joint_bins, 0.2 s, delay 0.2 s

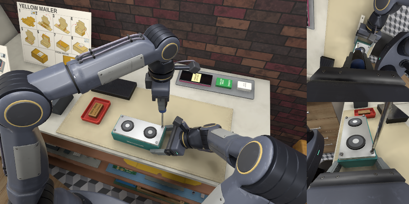R joints 3 33 2 113 48 48 49, 412 -37 826, -3 81 -58, 100 3 0, 90. L joints -46 37 -10 64 -9 91 145, 447 -42 1022, 0 0 -100, -96 -29 0, 29. Torso joints 386. Base. Camera 69 -184 1542, 56 25 -79, 37 -93 -4

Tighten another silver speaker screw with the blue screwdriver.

128 128 128 128 128 128 128 185 128 128 127 132 128 124 132 0 128 128 128 128
